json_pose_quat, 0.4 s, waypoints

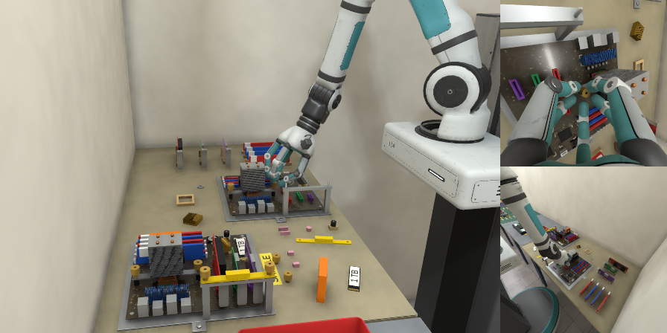R 403 -196 860, 51 14 -85, 41 -91 9, 27, tips 0 -21 146, 21 -7 146, 12 17 147, -13 18 147, -20 -7 146. Base. Camera 681 845 1332, -18 -91 -38, -98 19 1
{"arm": {"position": [0.403, -0.196, 0.860], "rotation": [0.014, -0.937, -0.214, -0.275], "gripper": 0.027, "thumb": [0.000, -0.021, 0.146], "index": [0.021, -0.007, 0.146], "middle": [0.012, 0.017, 0.147], "ring": [-0.013, 0.018, 0.147], "little": [-0.020, -0.007, 0.146]}, "base": [0.000, 0.000, 0.000]}

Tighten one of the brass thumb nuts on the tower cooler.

{"arm": {"rotation": [-0.101, -0.768, -0.578, -0.256], "gripper": 0.028, "little": [-0.021, -0.007, 0.146]}, "base": [0.000, -0.001, 0.000]}
